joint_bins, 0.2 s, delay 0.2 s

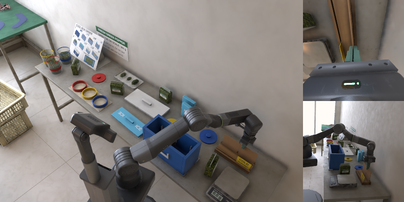R joints 44 70 29 0 81 -117, 546 -559 921, 0 0 -100, 96 -29 0, 2. Torso joints 481. Base. Camera -535 -455 2261, 63 31 -71, 44 -90 0

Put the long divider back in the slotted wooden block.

128 128 128 128 128 128 0 128 128 128 128
